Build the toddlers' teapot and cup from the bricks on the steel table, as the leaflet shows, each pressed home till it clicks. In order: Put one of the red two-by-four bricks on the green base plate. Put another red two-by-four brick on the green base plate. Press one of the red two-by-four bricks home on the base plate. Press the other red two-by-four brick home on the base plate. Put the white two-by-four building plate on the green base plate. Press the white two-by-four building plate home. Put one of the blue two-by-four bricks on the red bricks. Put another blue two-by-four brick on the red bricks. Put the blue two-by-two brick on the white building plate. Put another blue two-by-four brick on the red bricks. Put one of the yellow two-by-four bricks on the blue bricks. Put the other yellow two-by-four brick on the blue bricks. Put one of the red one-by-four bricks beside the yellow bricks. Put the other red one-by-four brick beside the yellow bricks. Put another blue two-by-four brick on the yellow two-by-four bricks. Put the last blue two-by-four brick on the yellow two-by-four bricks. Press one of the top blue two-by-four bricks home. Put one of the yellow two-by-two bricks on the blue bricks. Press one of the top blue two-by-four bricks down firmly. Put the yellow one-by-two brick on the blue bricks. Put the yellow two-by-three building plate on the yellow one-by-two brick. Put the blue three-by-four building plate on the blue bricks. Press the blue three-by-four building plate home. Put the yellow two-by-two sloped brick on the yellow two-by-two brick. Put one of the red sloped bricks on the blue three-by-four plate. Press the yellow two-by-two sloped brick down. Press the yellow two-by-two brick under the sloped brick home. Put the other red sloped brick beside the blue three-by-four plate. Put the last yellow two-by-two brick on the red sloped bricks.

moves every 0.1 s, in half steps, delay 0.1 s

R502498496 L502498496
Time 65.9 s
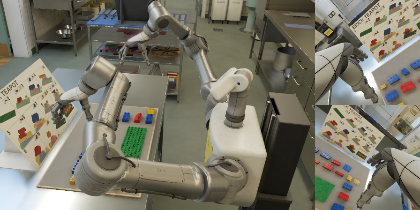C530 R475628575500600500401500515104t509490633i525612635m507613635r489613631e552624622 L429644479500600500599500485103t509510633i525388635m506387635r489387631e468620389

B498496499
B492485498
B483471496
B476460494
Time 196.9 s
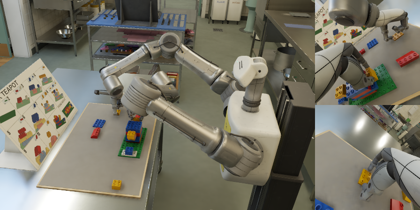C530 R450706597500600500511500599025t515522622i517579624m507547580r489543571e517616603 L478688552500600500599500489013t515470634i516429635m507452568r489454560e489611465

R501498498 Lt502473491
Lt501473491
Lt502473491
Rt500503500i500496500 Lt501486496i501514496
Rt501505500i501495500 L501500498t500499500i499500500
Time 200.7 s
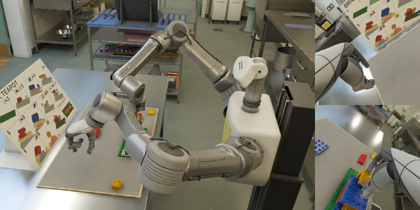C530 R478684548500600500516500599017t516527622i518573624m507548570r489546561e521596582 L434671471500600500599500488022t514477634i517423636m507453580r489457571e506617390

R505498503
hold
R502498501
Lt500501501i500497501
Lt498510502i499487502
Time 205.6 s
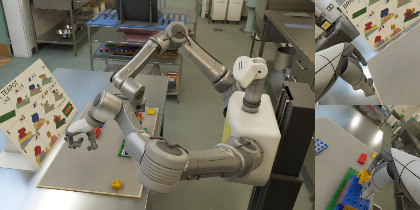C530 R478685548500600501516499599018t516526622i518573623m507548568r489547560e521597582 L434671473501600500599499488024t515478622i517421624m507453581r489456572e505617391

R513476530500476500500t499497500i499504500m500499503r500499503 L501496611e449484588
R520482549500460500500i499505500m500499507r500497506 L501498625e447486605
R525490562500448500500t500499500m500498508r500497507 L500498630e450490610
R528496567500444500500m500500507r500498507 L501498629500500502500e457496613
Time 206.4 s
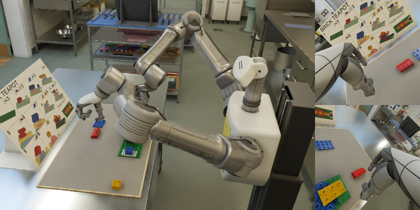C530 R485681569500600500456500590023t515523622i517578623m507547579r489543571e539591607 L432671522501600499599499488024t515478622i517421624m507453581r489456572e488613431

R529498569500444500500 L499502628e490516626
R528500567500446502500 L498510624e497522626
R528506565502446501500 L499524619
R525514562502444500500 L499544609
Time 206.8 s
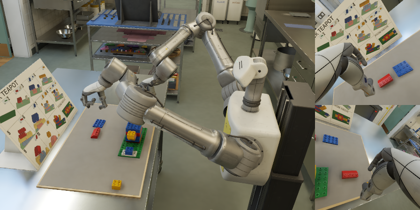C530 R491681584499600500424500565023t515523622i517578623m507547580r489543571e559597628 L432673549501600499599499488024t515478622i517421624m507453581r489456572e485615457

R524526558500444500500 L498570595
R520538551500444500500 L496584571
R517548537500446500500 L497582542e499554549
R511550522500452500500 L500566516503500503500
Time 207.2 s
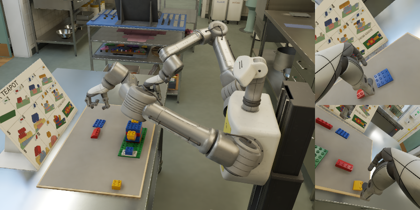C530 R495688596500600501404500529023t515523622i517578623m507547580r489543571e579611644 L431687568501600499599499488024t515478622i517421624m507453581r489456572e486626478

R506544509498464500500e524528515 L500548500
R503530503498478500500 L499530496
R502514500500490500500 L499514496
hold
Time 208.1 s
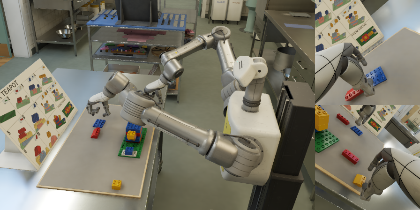C530 R496697599500600500400500506023t515523622i517578623m507547580r489543571e587618648 L431697570500600500599500488024t515478622i517421624m507453581r489456572e485632481

R500498492
L501498494
hold
hold
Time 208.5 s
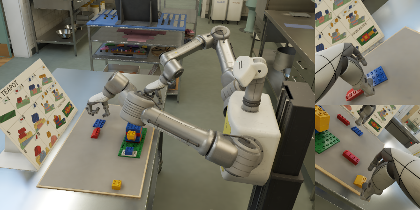C530 R496697598500600500400500506023t515523622i517578623m507547580r489543571e586618648 L430697569500600500599500488024t515478622i517421624m507453581r489456572e485632480

hold
Rt500499501i500501502
Rt499494506i499509508
Rt496483512i499521512
Rt495473510i500528508
Rt496476504i501522502
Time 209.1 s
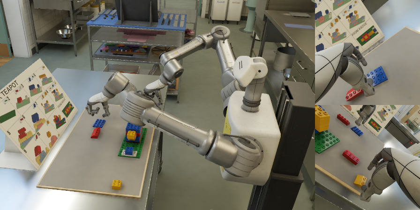C530 R496697598500600500400500506036t513516629i516590632m507547580r489543571e586618648 L430697569500600500599500488024t515478622i517421624m507453581r489456572e484632480

hold
Rt499494499
Rt500496499
hold
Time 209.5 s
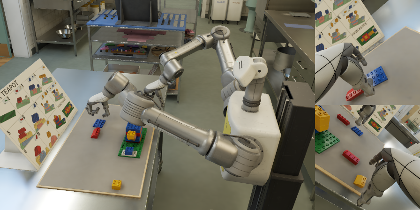C530 R496697598500600500400500506072t509491633i517612634m507547580r489543571e586618648 L430697569500600500599500488024t515478622i517421624m507453581r489456572e485632480

Rt501505500i500497501 L503508497
Rt502509501i500493501 L503528497
Rt502511501i500491501 L503542497
Rt502510500i500490500 L501540498
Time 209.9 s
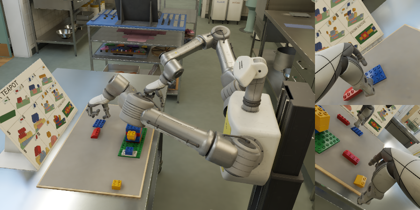C530 R496697598500600500400500506063t510497634i517606636m507547580r489543571e586618648 L431701569500600500599500488024t515478622i517421624m507453581r489456572e484634480

Rt502510500i500491500 L501530498
Rt502510500i500490500 L501516498
Rt502511500i500490500 L503506497
Rt502511500i500489500
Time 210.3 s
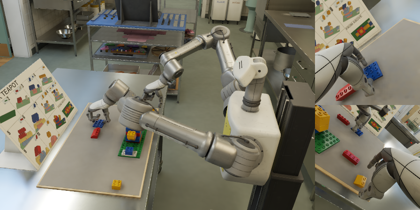C530 R496697598500600500400500506043t512510634i517593636m507547580r489543571e586618648 L431706569500600500599500488024t515478622i517421624m507453581r489456572e483638481

Rt502510500i500490500
Rt500498500i500498500
Rt500502500i500496500m500500499r500500499
Rt500497500i500498500m500501500r500500501
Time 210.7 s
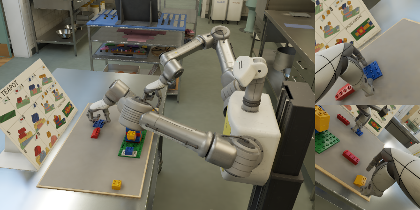C530 R496697598500600500400500506031t513518634i517584636m507547580r489543571e586618648 L431707569500600500599500488024t515478622i517421624m507453581r489456572e483638480

Rt500502500i499495500r500500501 Lt500497500i500502500
Rt501504500m500500501 Lt501495500i501505500
Lt501495500
Rt500501500i500497500 Lt501495500i501505500
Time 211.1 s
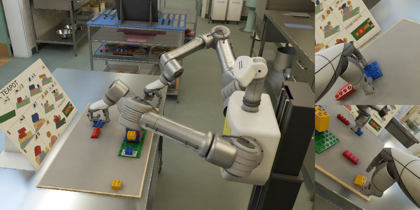C530 R496697598500600500400500506026t514521634i516580636m507547580r489543572e586618648 L431707569500600500599500488019t516474622i517425624m507453581r489456572e483638480

Rt500506499i501492498m500500498r500500498 Lt501495500i500505500
Rt500501500i501500500m500500499r500500499 Lt500499500i500501500
Ri500502500m500500501 Lt500496498i500504498m500500498r500500499
Rm500500501r500500501 Lt500492498i501508497m500500496r500500497
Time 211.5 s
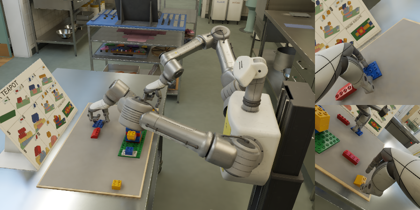C530 R496697598500600500400500506021t514524634i517576635m507547579r489543570e586618648 L431706569500600500599500488016t516472623i518427624m507453581r489456572e483638480

L501488498500504500500t501490497i502510496
L505458495500522500500t501490497m500500497r500500497e500472482
L510428491500540500500t500491498i501508497m500500497r500500497
L521408483500552500500t501491498m500500497r500500497
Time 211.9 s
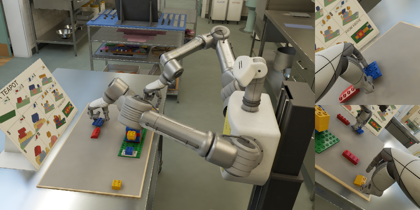C530 R496697598500600500400500506023t514523634i516578635m507547580r489543571e586618648 L431702568500600499598500478016t516472622i518427624m507453576r489456568e483636479

L532408472500558500500t500490498i501509497m500500497r500500497
L548418460500560500500t501489497i502510496m500500497r500499497
L563434452501560498500t501489497m500500497r500499497
L574452446501560498500t501489497m500500497r500499497e498474406
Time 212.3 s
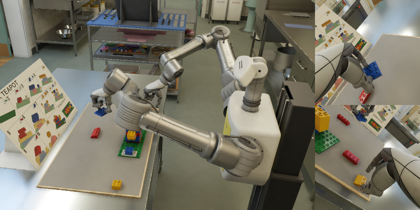C530 R496697598500600500400500506023t514523634i516578635m507547580r489543571e586618648 L439685563499600499581501441016t516472623i518427624m507453572r489456564e482626463

L579468441500560498500t501489497m500500497e501484407
L582482438500562498500t501489497m500499498r500499498e502494411
L583494435499562496500t501489497m500499498e503504417
L583496435499560496500t501489497m500499499r499498499e505508423
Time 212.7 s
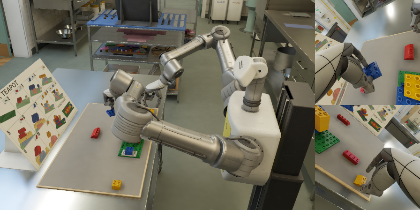C530 R496697598500600500400500506023t514523634i516578635m507547580r489543571e586618648 L455679551498600500548501413016t516472623i518427624m507452568r489455561e482621443

L584498437499560496500t501489497e504514431
L580502440499558496500t501489497e504518439
L570508449499554496500t501489497
L549520464500540498500t501489497
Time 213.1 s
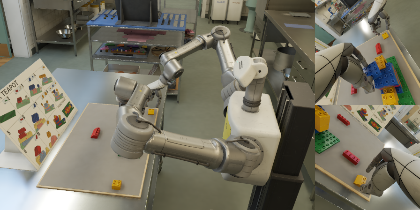C530 R496697598500600500400500506023t514523634i516578635m507547580r489543571e586618648 L472680539499600500509500400017t516472623i518427624m507452568r488453560e484623427

L526526480500526498500t501489497
L510518491500514498500t501489497
Lt500490497
L503498497t500493498i501507498
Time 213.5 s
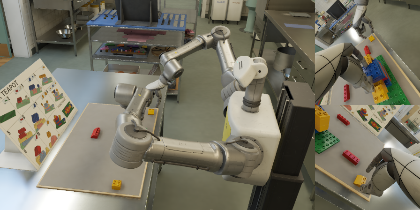C530 R496697598500600500400500506023t514523634i516578635m507547580r489543571e586618648 L476684535499600500492500400017t516472623i518427624m507452568r488453560e483628423

L503496497500500498500t500495498i500505498r500501500
Lt500495498m500500501r501501501
Lt500495499m500500502r501501502
R501502498 L501500498t500495499
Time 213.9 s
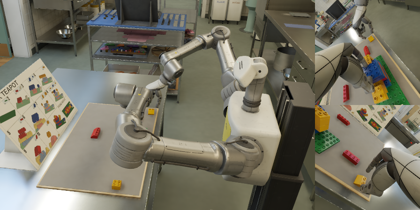C530 R496697598500600500400500506023t514523634i516578635m507547580r489543571e586618648 L476683535500600500492500400017t516472622i517427624m507452568r489454561e483628423

R501518498500498500500 L502500500
R501530498 L502502501
R500532500 L502502501
R502524500 L502502500
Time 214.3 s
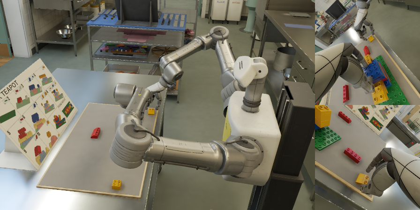C530 R496701598500600500400500505023t514523634i516578635m507547580r489543571e584619648 L476684536500600500492500400017t516473622i517427623m507452570r489454562e483628423

R501510498498500500500 L503504497
L503504497
R501498498
L501500498
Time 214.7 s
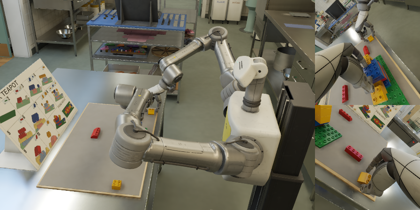C530 R496704598500600499400500505023t514523634i516578635m507547580r489543571e583619648 L477685536500600500492500400017t516473622i517427623m507452570r489454562e483629424

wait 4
R502498500 Lt500495499i501505499m500500501
Lt500495499
Lt500494498
Lt500493498i501507498m500500499r500500499
Lt500492498i501508498m500500498
Lt500490497i501509497
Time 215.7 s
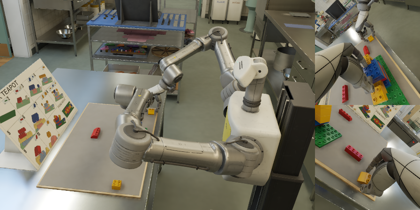C530 R496704598500600499400500505023t514523634i516578635m507547580r489543571e583619649 L477685536500600500492500400017t516473622i518427624m507452570r489454562e483629423

Lt500489497i502510496r499499499
L500500500t500489497m500500499
Lt500489497
L501502498t500491498i501508498
Lt500492498i501507498
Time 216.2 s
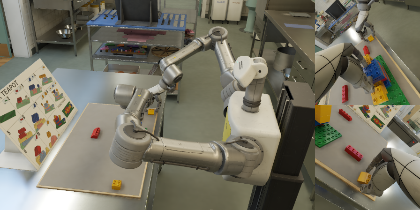C530 R496704598500600499400500505023t514523634i516578635m507547580r489543571e583619649 L477685536500600500492500400017t516473622i518427623m507452568r488453561e483629424

Lt500492498
Lt500491498i501508498
Lt500490497i501509497
Lt500490497
L501500498t500496499i501504499
L501498498t500501500i501500500
L501496498i500499500
L501492498
L503486497t500502500i500498500
L503478497t500503500i500497500
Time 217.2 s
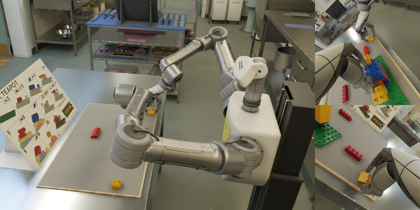C530 R496704598500600499400500505023t514523634i516578635m507547580r489543571e583619649 L476684536500600500492500400018t516473622i518426624m507452568r488453561e483629424

L506472517512500499500t499503500i499496500m500501505r500502504
L510470543528500498500m500502508r501503507e495512503
L516474558538500497500m500502508r501503507
L517474562543500498500m500500506r500501506
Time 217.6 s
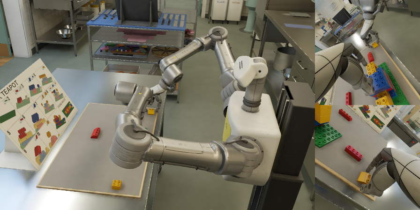C530 R496704598500600499400500505023t514523634i516578635m507547580r489543571e583619649 L478679542501599512492512401022t515476622i517422624m507453574r489456566e483629424

L512482544532500497500m500499504r500500504
L507490519516500498500m500499503
hold
R501496498 L503500497
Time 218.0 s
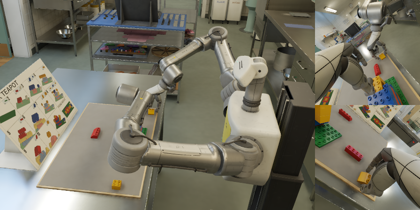C530 R496704598500600499400500505023t514523634i516578635m507547580r489543571e583619649 L479676551502596529492530405023t515477622i517421624m507453580r489456571e481634424

hold
hold
Lt500501501i500498502
Lt498508508i499489509
Lt496520512i499477512
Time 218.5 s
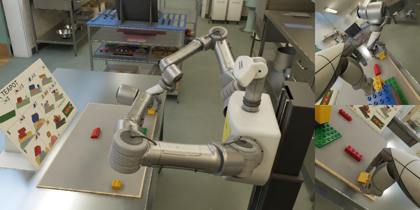C530 R496704598500600499400500505023t514523634i516578635m507547580r489543571e583619649 L480676551502595530492530405025t515478623i517420625m507453580r489456571e481634424

Lt495527509i500474507
Lt496522502i501481500
hold
Lt499506498
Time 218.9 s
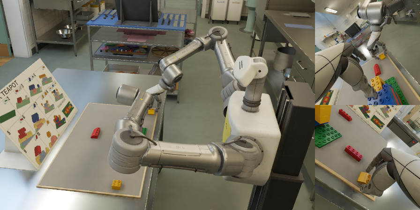C530 R496704598500600499400500505023t514523634i516578635m507547580r489543571e583619649 L480676551502595530492530405068t509506634i516390634m507453580r489456571e481634424

hold
hold
Lt500501500
hold
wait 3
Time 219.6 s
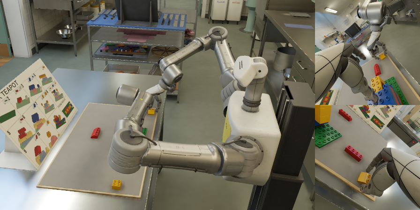C530 R496704598500600499400500505023t514523634i516578635m507547580r489543571e583619649 L480676551502595530492530405073t509510633i516388634m507453580r489456571e481634424

L501504498
L501510498
L501520498
L504528499
L504534499
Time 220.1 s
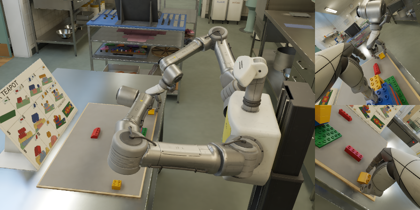C530 R496704598500600499400500505023t514523634i516578635m507547580r489543571e583619649 L479677551502595530492530405074t509511633i516388634m507453580r489456571e481635424

L502540500
L500538498t500498501
hold
Lt500497501
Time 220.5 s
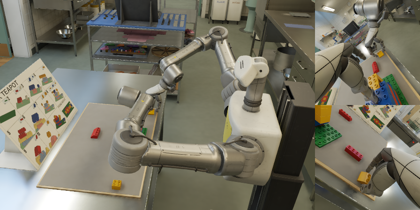C530 R496704598500600499400500505023t514523634i516578635m507547580r489543571e583619649 L480680551501596527492527404075t508512632i516388634m507453580r489456571e480635426

hold
Lt500497501
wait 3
Lt500497501
hold
Lt501496501
hold
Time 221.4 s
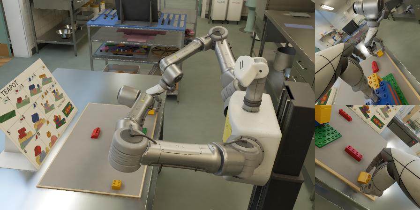C530 R496703598500600499400500505023t514523634i516578635m507547580r489543571e583619648 L480680551501597526492526404074t509511633i516388634m507453580r489456571e480635426

hold
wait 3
Lt501495502
hold
hold
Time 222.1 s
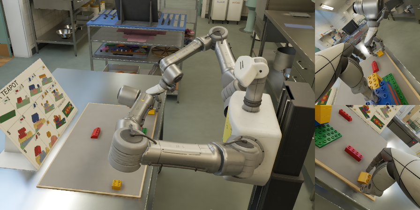C530 R496703598500600499400500505023t514523634i516578635m507547580r489543571e583619648 L480680551500597526492526404074t509511633i516388634m507453580r489456571e480635426

hold
Lt501495501
Rt501502500i500499500 L500522498t501497501i500507502
Rt501505500i500496500 L500502498506500499500t500499501i500511502e500506492
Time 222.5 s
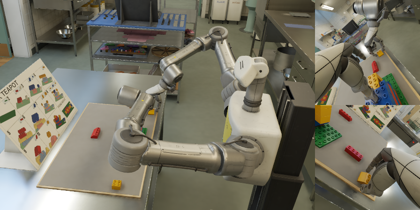C530 R496703598500600499400500505023t514523634i516578635m507547580r489543571e583619648 L480680551501597526492526404074t509511633i516389634m507453580r489456571e480635426

Rt501505500 L498482499502500500500i500513501e504484501
Rt501504500i500496500 L477472497500498500500i500511500e503488503
R503492497t501504500i500496500 L452470495496498501500t500496501i500501500
R503464495i500496500 L414482491492500500500t500483503i500510501m500500498r500500498
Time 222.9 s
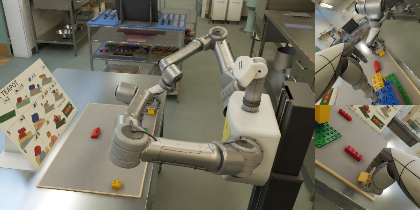C530 R496704598500600499400500505016t515528634i517574635m507547580r489543571e583619649 L476676551500597523492523403064t509510633i516404636m507453580r489456571e481631427

R500434490t500505499i500495499 L387492490487500499500t500501500i500501500m499500500r500500501
R493412469500502500500t501516495i502483495m500500497r500500497 L374502488484500500500t500502499i500501499m500500501r500500501
R487404445t502527491i504474491e472454478 L372508489484498502500t500502498i500499499e490516564
R479414419500502498500t502525491m500500496r500500497e442436462 L378528487484498502500t501494500
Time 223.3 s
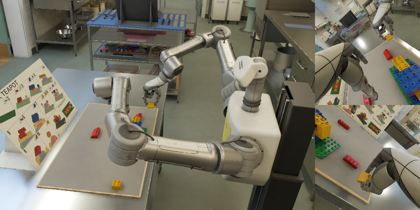C530 R495689594500600499400500506013t515530634i516572635m507547578r489543570e586618648 L452676549501599514492514401059t509505634i516406635m507453580r489456571e479635433

R474432399500502498500t502525492m500500497r500500497e420430449 L391550489482498504500t502491500
R471458386500504500500t502524492m500500497r500500497e403430434 L422572492484498504500t502490500
R470474382t502523493i503476492m500500497r500500497e397434421 L456580496486498503500t500495500i500508500m500500499r500500499
R469486378500502500500t502522493i503477492m500500497r500501497 L483570498t500483500i501520499m500500497r500500497
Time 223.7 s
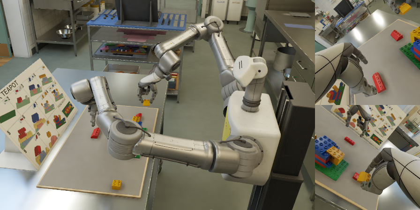C530 R489677574500600499400500508013t515531634i517572635m507547574r489543566e571603638 L432687546501600503493503400047t511494634i516408635m507453580r489456571e477641446

R469494378500502500500t502521494i503478493m500500497r500501497 L498548499495500503500t500499500i500498500m499500500r500501500
R469498378t501520494i502479493m500500497r500501497e400458398 L501524498t500499499i500494500m500500501r500500501
R469498378500502502500t501519494i502480494m500500497e409464392 Li499489500
R469498378t501519494m500501497r500501498e416474388 Lt500502500i500495500
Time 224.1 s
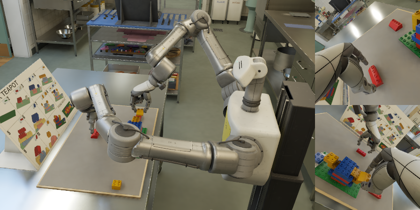C530 R482676548501600500400501509013t515530634i516572635m507547570r489545562e550592618 L431696546500600500493500400041t512489634i517411635m507453580r489457571e476646449

R470500380498502500500t501518495i503481495e423486391
R472504391498502500500t501518495m500501499r500502499
R477508411499502502500t501518495i503482494 L502500500
R487518444t501517495
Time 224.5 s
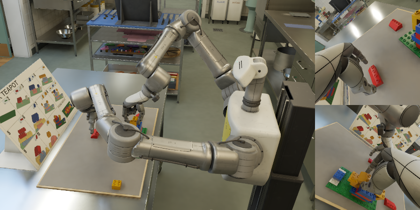C530 R476677524501600500401501511014t515530634i516572635m507548568r489546560e535587595 L431696546500600500493500400045t512491634i517407635m507453580r489456571e476645449

R496524472t501516496i503484495
R500518492t501517495i503483495
Rt501520494i502481494
Rt501521494i502480494
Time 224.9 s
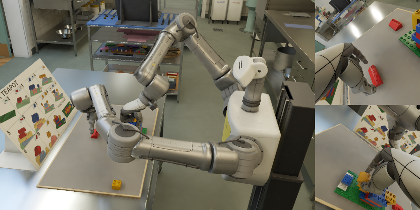C530 R474681518500600500401500511014t515530634i517572635m507548568r489547560e530589587 L431697546500600500493500400045t512491634i517407635m507453580r489456571e476645449

Rt501521494
Rt501521494
Rt501520494
Rt501519494i503481494
R502500501t501518495 L504498501
Rt501518495
Rt501518495 L502498501
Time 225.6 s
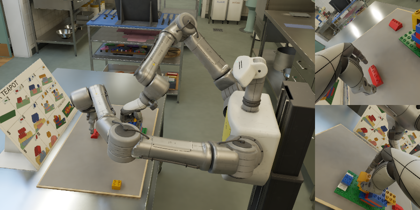C530 R474681518500600500401500511014t515530634i516572635m507548568r489547560e530589587 L431697546500600500493500400045t512491634i517407635m507453580r489456571e476645449

Rt500518495
Rt500518495
R502500500500502500500t500518495 L502508500
R502502500502502500500t500518495 L502522501
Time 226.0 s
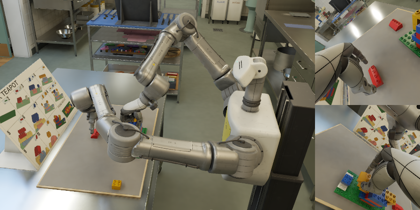C530 R474681519500600500401500511014t515530634i516572635m507548568r489547560e530589587 L431696546500600500493500400045t512491634i517407635m507453580r489456571e476645449

R502504500t500518495 L502532501
R502506500t500518495 L504530499
R502506500t500518495 L504520499
Rt500518495 L502508500
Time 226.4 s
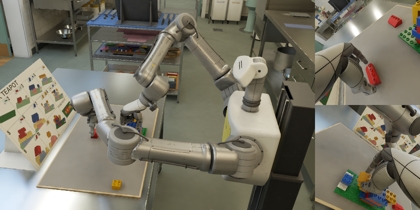C530 R474682519500600500401500512014t515530634i516572635m507548568r489547560e529589586 L431702547500600500493500400045t512491634i517407635m507453580r489456571e475649449

Rt500519495
Rt500519494
Rt500519494
Rt500519495 Lt500499500i499503500
